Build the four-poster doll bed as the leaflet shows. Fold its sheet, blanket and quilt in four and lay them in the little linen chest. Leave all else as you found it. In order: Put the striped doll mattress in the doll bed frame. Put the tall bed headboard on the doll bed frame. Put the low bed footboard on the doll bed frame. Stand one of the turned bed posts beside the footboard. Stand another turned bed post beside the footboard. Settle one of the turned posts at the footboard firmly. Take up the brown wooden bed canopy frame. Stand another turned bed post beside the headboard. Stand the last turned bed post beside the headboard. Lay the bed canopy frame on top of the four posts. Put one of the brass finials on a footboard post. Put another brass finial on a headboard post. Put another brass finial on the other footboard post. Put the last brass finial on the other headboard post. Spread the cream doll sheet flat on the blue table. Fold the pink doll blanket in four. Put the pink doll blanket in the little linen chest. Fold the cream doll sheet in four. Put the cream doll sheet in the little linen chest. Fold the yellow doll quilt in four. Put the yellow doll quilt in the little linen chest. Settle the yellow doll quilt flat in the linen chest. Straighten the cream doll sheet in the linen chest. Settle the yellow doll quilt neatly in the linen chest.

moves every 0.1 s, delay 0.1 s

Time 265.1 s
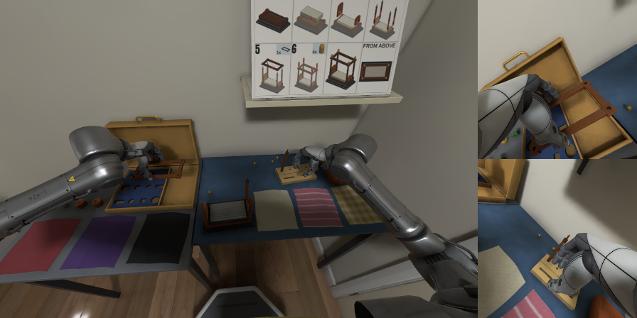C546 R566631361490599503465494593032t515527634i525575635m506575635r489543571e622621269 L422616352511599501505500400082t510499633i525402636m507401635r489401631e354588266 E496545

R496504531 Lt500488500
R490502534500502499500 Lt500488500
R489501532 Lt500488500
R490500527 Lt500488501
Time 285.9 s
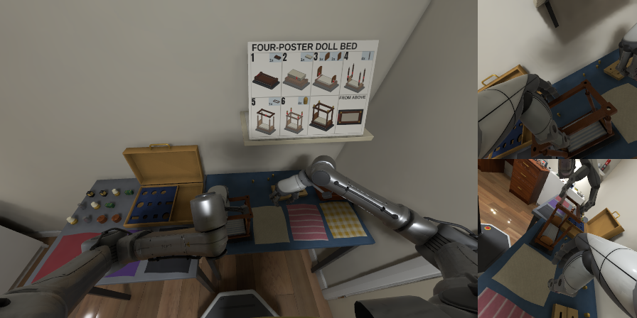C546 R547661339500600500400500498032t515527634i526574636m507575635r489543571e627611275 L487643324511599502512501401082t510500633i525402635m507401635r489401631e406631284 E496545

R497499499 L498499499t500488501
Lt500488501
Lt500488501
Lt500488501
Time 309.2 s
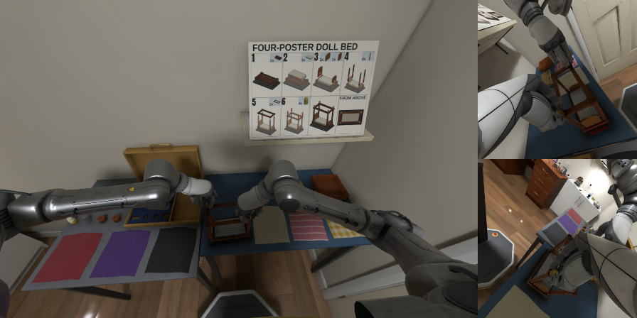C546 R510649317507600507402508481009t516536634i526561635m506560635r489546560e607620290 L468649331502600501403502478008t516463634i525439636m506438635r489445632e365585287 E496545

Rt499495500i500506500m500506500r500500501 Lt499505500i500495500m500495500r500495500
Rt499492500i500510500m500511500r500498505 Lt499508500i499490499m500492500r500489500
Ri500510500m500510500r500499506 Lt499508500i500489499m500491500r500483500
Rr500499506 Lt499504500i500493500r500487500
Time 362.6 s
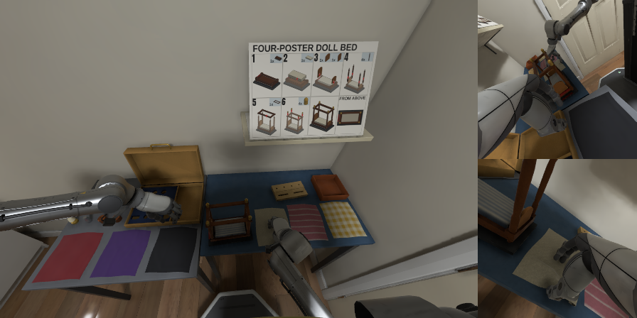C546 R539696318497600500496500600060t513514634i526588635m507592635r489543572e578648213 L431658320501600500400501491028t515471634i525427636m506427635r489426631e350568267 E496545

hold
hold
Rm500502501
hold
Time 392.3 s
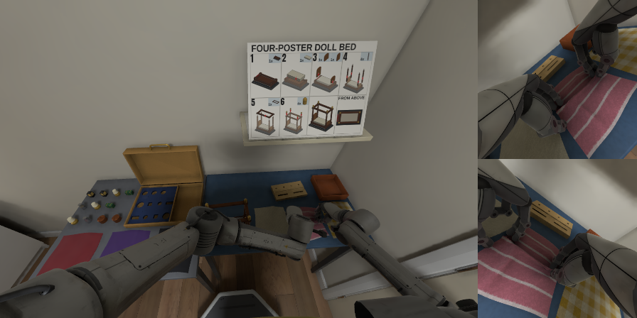C546 R598696335493600500486500599000t518547633i526559635m506557634r489546561e623626227 L565696331507600499483500401031t515473634i526426636m506426635r489457571e472621295 E496545

Rt502518492 L499502498t500494499i499504499m500502500r500500499
Rt502518492 L499502497t501486497i499507498m500505499r500500497
Rt502518492 L498502497t502480494i499510497m500508497
Rt502518492 L498502497t501482495i499509498m500508498r500500497
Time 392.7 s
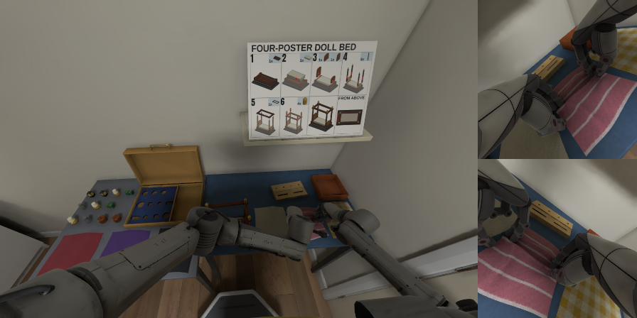C546 R598696335493600500486499599000t518547633i526559635m506557634r489546561e623626227 L565696331507600499483500401016t516463632i525432634m506430633r489457569e472621295 E496545

Rt502518492 L499501497t500489497i499506499m500506499r500500497
Rt502518492 L499501497t499494498i500504499m500504499r500500497
Rt502518492 L499501497t499495498i500505499m500504499r500500497
Rt502518492 L499502497t499494498i500506499m500504500r500499497
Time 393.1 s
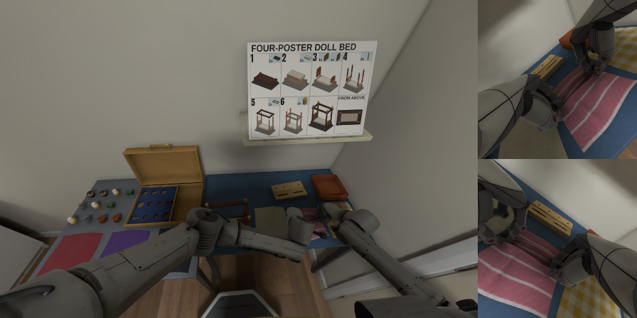C546 R598696335493600500486500599000t518547633i526559635m506557634r489546561e623626227 L565696330507600499483500401000t519451629i525437633m506438631r489457566e472621295 E496545

Rt502518492 L499502496t499494498i499507499r500499497
Rt502518492 L499503496t499493498m500503500r500499497
Rt502518492 L499503496t500492497i499508498m500503499r500499498
Rt502518492 L499503496t500491497i499509498m500504499
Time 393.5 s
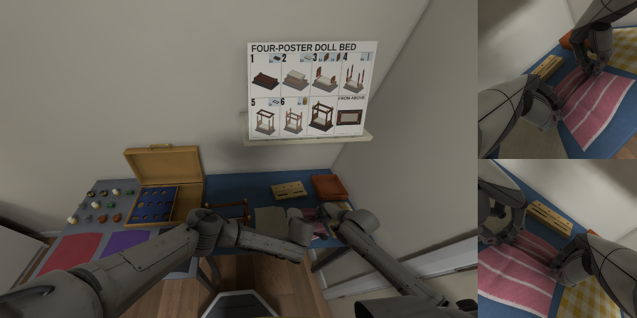C546 R598696335493600500486500599000t518547633i526559635m506557634r489546561e623626227 L565696329507600499483501401000t519451630i525438634m507441632r489455562e472622295 E496545

Rt502518492 L499503496t500491497r500498499
Rt502518492 L499503495t500490496i498509497
Rt502518492 L499503495t500489496i498510497m499505498
Rt502518492 L498503496t500489496
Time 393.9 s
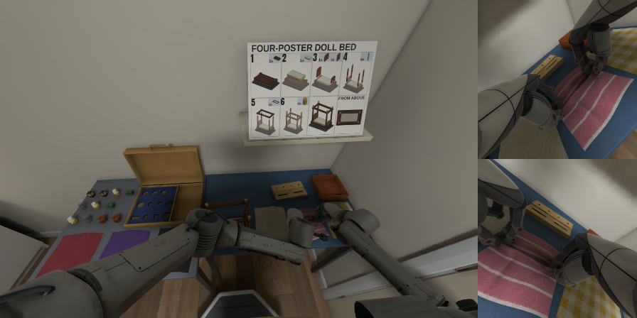C546 R598696335493600500486500599000t518547633i526559635m506557634r489546561e623626227 L565696328507600499483501401000t519451630i525438635m507442632r489453560e471622294 E496545

Rt502518492 L498502496t500489496
Rt502518492 Lt500488495i498511496
Rt502518492 L499503497t500488495i498512496
Rt502518492 Lt500488495m500503499
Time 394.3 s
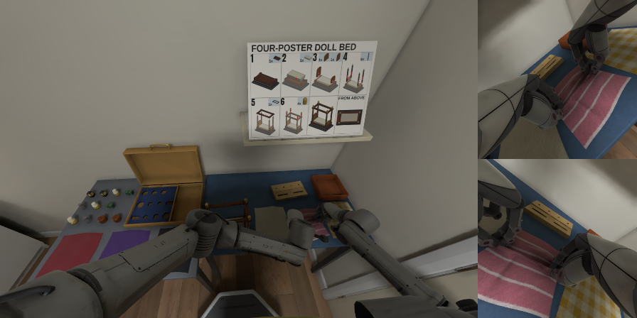C546 R598696335493600500486500599000t518547633i526559635m506557634r489546561e623626227 L565696327507600499483501401000t519450631i526438635m506444632r489453560e471622294 E496545

Rt502518492 Lt500489495
Rt502518492 Lt500488495m500503499
Rt502518492 Lt500488495i497512496
Rt502518492 Lt500488495m500503499
R500502498t502518492 L499502499t500488495
R500499498t502518492 L499499500t500487495i497513496
R500496498t502518492 L498496501t501487494
R499492499t502518492 L498493503t501487494i497513495m500502499
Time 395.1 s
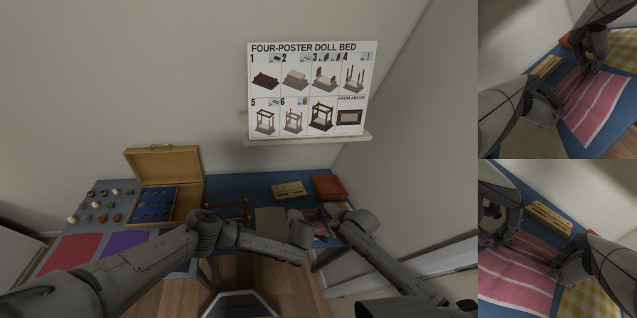C546 R598696335493600499486500599000t518547633i526559635m506557634r489546561e624625227 L565696327507600499483500401000t519450631i526438636m506447631r489453560e471622294 E496545

R499489499t502518492 L499489504t501486494i497514495m500503499
R499487499t502518492 L499487504t501486494
R499486499t502518492 L498487504t501486494
R499486499t502518492 L499487505t501485494e500490510
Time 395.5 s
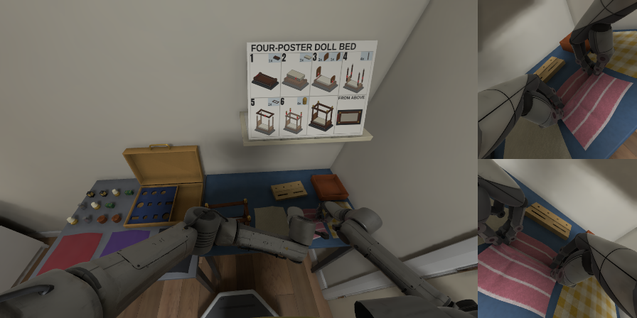C546 R598692335493600499486500599000t518547633i526559635m506557634r489546561e625624226 L565692329507600499483500401000t519451632i526439636m506449631r489453560e470621296 E496545

R499486499t502518492 L499487506t501485494e501486513
R499486499t502518492 L499486506t501485494e501485514
R499486500t502518492 L499485506t501485493i497515494m500502499e501486512
R499486501499499500500t502518492 L499485506t501485493e502486512
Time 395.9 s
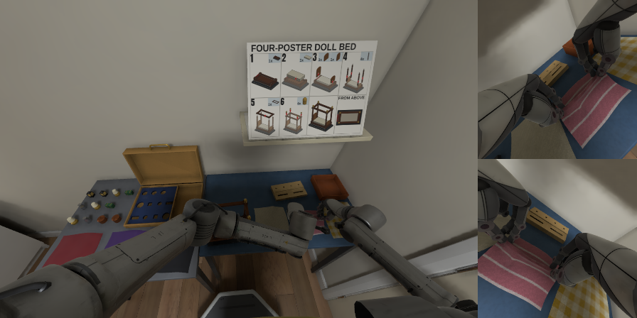C546 R598686335493600499486500599000t518547633i526559635m506557634r489546561e627621226 L565686332507600499483500401000t519450632i526438636m506449631r489453560e469615302 E496545

R499485502t502518492 L499485506499499500500t501485493e502486511
R499486502500499500500t502518492 L499486506t501485493e503486511
R500486503t502518492 L499487506500499500500t501485493e503487509
R499486504500499500500t502518492 L499487505t501485493e502490507
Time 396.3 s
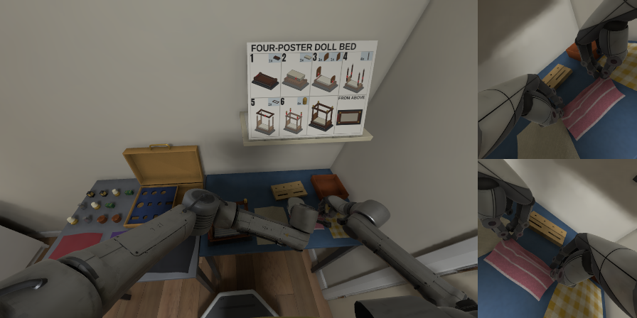C546 R598681336493600498485501599000t518547633i526559635m506557634r489546561e630619228 L565681334507600498484499401000t519450632i526438636m506449631r489453560e469610306 E496545

R499487504500499500500t502518492 L498487505500499500500t501485493e502492505
R499489504t502518492 L498489505t501485493
R499490503500499500500t502518492 L499490504t501485493
R499492503t502518492 L500491503t501485493e503493505
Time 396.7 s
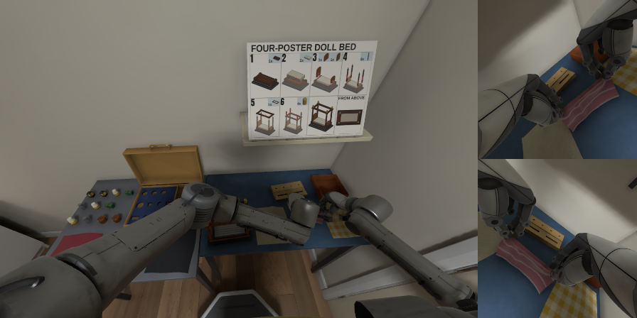C546 R598677338493600498484501599000t518547633i526559635m506557634r489546561e632617230 L564677337507600498485499401000t519450632i526438636m506449631r489453560e469607308 E496545

R499493502t502518492 L499493503501499500500t501485493e504491506
R499495501t502518492 L499496501t501485493
Rt502518492 Lt501485493
Rt502518492 Lt501485493
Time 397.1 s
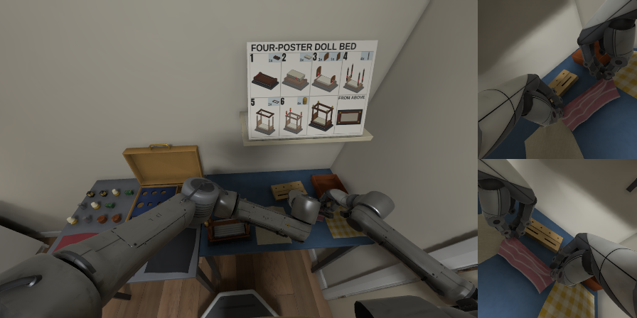C546 R598674339493600498483501599000t518547633i526559635m506557634r489546561e632616231 L564674338507600499486500401000t519450632i526438636m506449631r489453560e469605310 E496545

Rt502518492 L499499499t501485493
Rt502518492 Lt501485493
Rt502518492 Lt501485493
Rt502518492 Lt501485493
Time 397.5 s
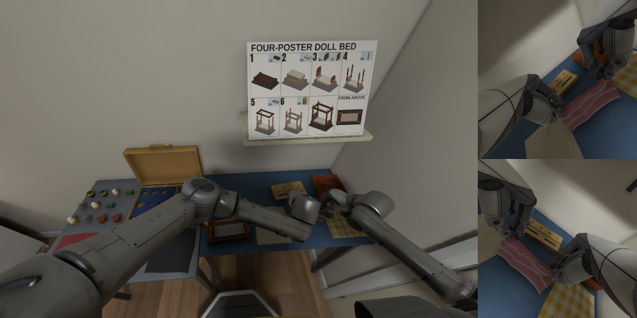C546 R598674339493600498483501599000t518547633i526559635m506557634r489546561e632616231 L564674338507600499486500401000t519450632i526438636m506449631r489453560e469605310 E496545

Rt502518492 Lt501485493
Rt502518492 Lt501485493
Rt502518492 Lt501485493
R499499500t502518492 L499499500t501485493
R499499504t502518492 L499499504t501485493
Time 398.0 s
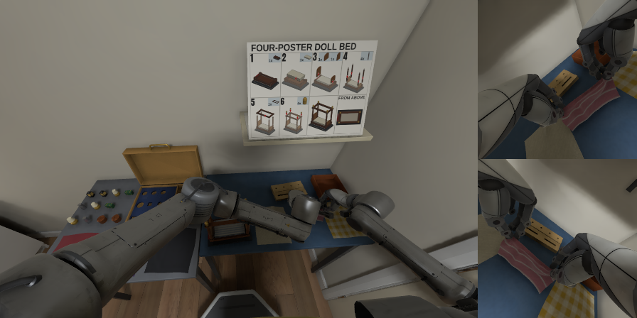C546 R598674339493600498483501599000t518547633i526559635m506557634r489546561e632616231 L564674338507600499486500401000t519450632i526438636m506449631r489453560e469605310 E496545

R499499509t502518492 L499499509t501485493
R499499511t502518492 L498499512t501485493
R499499512t502518492 L498499512t501485493
R499500511t502518492 L498500511t501485493
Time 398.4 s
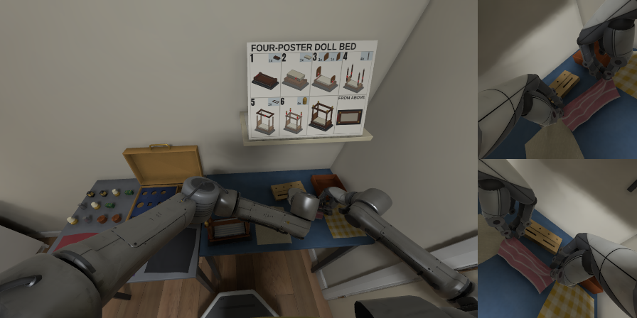C546 R598674343493600498483501599000t518547633i526559635m506557634r489546561e632616236 L564674342507600499486500401000t519450632i526438636m506449631r489453560e470604310 E496545

R499500510t502518492 L499500510t501485493
R498500509t502518492 L499501509t501485493
R499501507501499499500t502518492 L499501507t501485493
R499502505t502518492 L499501505t501485493
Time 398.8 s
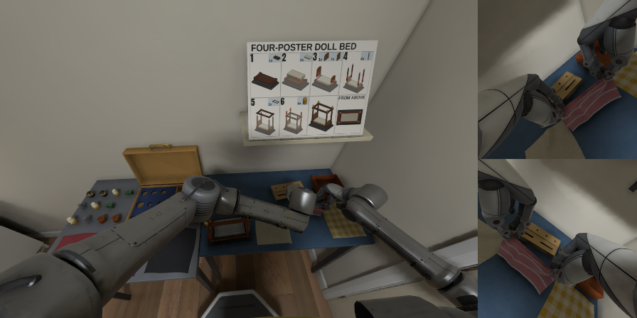C546 R598675347493600498483501599000t518547633i526559635m506557634r489546561e631617239 L564675346507600499486500401000t519450632i526438636m506449631r489453560e470604310 E496545

R499502503501500500500t502518492 L499501503t501485493
R499502499t502518492 L499503499501500500500t501485493
R499503495502500500500t502518492 L498504496502500500500t501485493
R499505491503500500500t502518492 L499505491503500500500t501485493e502502497
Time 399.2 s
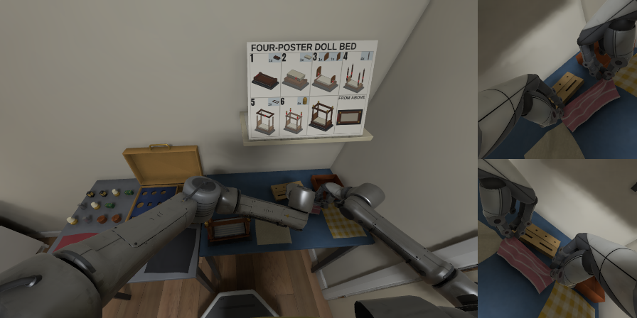C546 R598676348493600499483500598000t518547633i526559635m506557634r489546561e631618239 L564677347507600499486500401000t519450632i526438636m506449631r489453560e471604309 E496545

R499505487503500500500t502518492 L499505487503500499500t501485493
R500504486503500500500t502518492 L500504486503500500500t501485493
R500502486t502518492 L499502486502500500500t501485493
R499501486502500500500t502518492 L499501486502500500500t501485493
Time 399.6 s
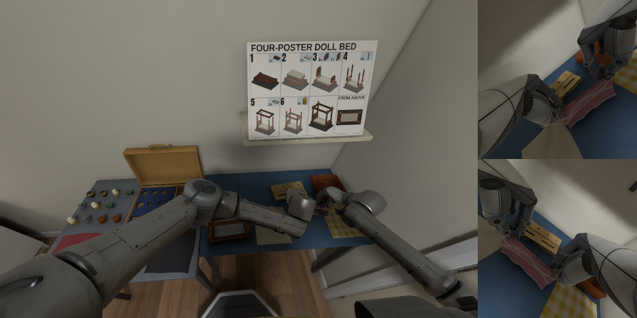C546 R598679344493600503483496598000t518547633i526559635m506557634r489546561e630619232 L564679343507600503486504401000t519450632i526438636m506449631r489453560e471606308 E496545

R499500486502500500500t502518492 L499501486502500500500t501485493
R499501486502500500500t502518492 L500500486t501485493
R500500486502500500500t502518492 L500500486502500500500t501485493
R500501487502500500500t502518492 L499500487t501485493
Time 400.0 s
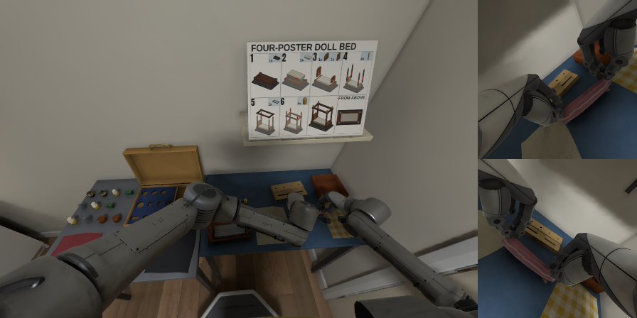C546 R598679339493600506483493598000t518547633i526559635m506557634r489546561e629620226 L564679338507600506486507401000t519450632i526438636m506449631r489453560e470608307 E496545

R500502487502500500500t502518492 L499501487502500500500t501485493e503501498
R499502489502500500500t502518492 L499502488502500500500t501485493
R499502489502500500500t502518492 L500503489502500500500t501485493
R499503490502500500500t502518492 L500504490502500500500t501485493
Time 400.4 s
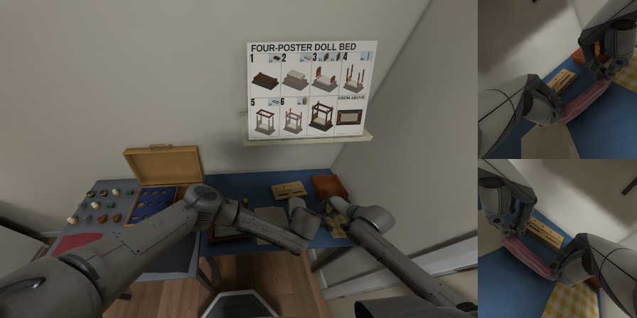C546 R598680334493599509483490598000t518547633i526559635m506557634r489546561e627620220 L564680334507599509486510401000t519450632i527438636m506449631r489453560e471610306 E496545

R500504490502500500500t502518492 L500504490t501485493
R499504491502500500500t502518492 L499504491502500500500t501485493
R499504492502500500500t502518492 L499504492t501485493
R499504493t502518492 L499503493502500500500t501485493
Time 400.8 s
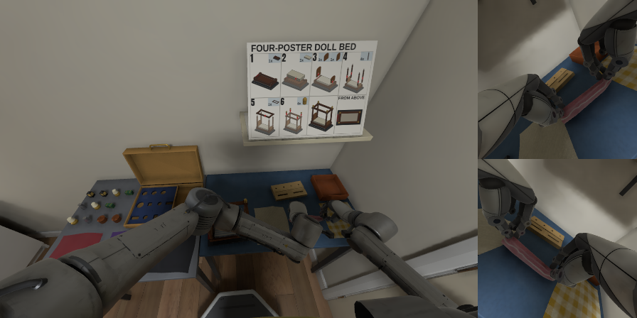C546 R598682331493599511483488598000t518547633i526559635m506557634r489546561e626621216 L564682330507599511486512402000t519450632i527438636m506449631r489453560e471612304 E496545

R500503494501500500500t502518492 L499503494t501485493e502507493
R499501496501500500500t502518492 Lt501485493e501507494
Rt502518492 L499500498t501485493
Rt502518492 Lt501485493
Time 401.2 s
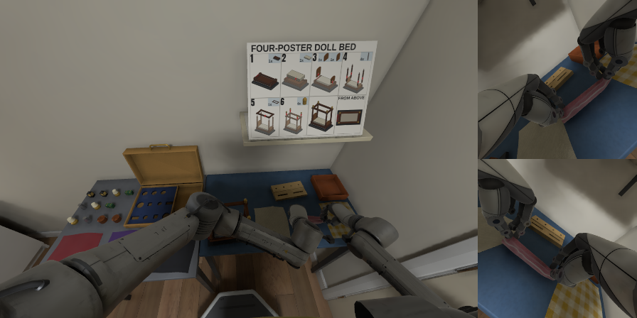C546 R598684329493599513483486597000t518547633i526559635m506557634r489546561e625621214 L564684329507599513486513402000t519450632i527438636m506449631r489453560e471614302 E496545

Rt502518492 Lt501485493
R500500499t502518492 Lt501485493
R500501497t502518492 L499501497501500500500t501485493
R499502495501500500500t502518492 L499503495t501485493
R499504494t502518492 L499504494501500500500t501485493
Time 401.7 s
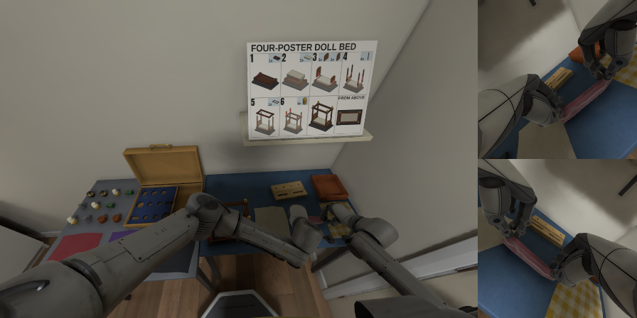C546 R598684329493599513483486597000t518547633i526559635m506557634r489546561e624621213 L564684328507599513486514402000t519450632i527438636m506449631r489453560e471614302 E496545

R499505493502500500500t502518492 L499505493501500500500t501485493e502509491
R499506493t502518492 L500506492502500500500t501485493
R499507492t502518492 L500507492502500500500t501485493
R499508492501500500500t502518492 L500507493502500500500t501485493
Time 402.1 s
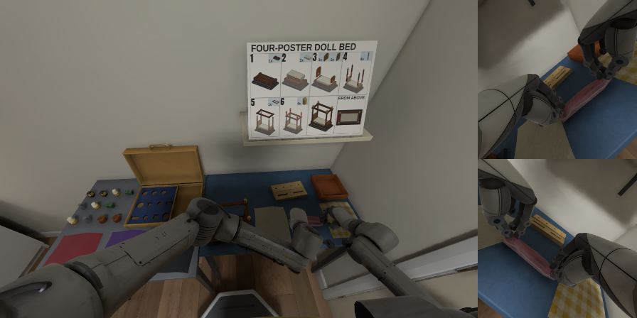C546 R598687327493599515483484597000t518547633i526559635m506557634r489546561e622622211 L565687326507599515486516402000t519450632i527438636m506449631r489453560e472617299 E496545

R499508493502500500500t502518492 L499508493t501485493
R500508494t502518492 L499508493t501485493
R500508494t502518492 L499508494t501485493
R499508494t502518492 L499508495t501485493
